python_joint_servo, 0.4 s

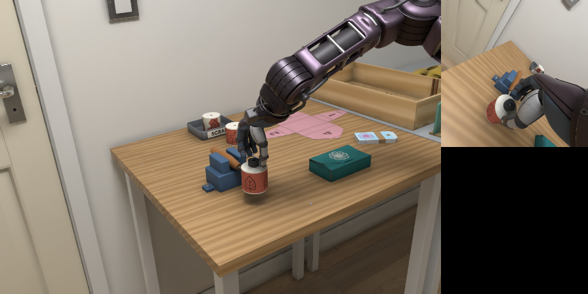R joints 121 2 -117 90 -96 70 -81, 536 76 108, 0 0 -100, 98 -19 0, 44, tips 12 10 104, 18 67 105, 3 66 105, -10 66 103, -23 67 92. Torso joints 508. Base. Camera 9 613 476, 69 -59 -41, -67 -74 -7
arm.servo_j([2.109, 0.039, -2.041, 1.562, -1.680, 1.214, -1.419])
arm.gripper.move(0.044)
arm.move_thumb(0.012, 0.010, 0.104)
arm.move_index(0.018, 0.067, 0.105)
arm.move_middle(0.003, 0.066, 0.105)
arm.move_ring(-0.010, 0.066, 0.103)
arm.move_little(-0.023, 0.067, 0.092)
torso.move(0.508)
base.move(0.000, 0.000, 0.000)

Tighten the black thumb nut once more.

arm.servo_j([2.073, 0.201, -1.985, 1.640, -1.716, 0.964, -1.901])
arm.gripper.move(0.041)
arm.move_thumb(0.012, 0.012, 0.104)
arm.move_index(0.018, 0.066, 0.105)
arm.move_ring(-0.010, 0.065, 0.102)
arm.move_little(-0.024, 0.068, 0.092)
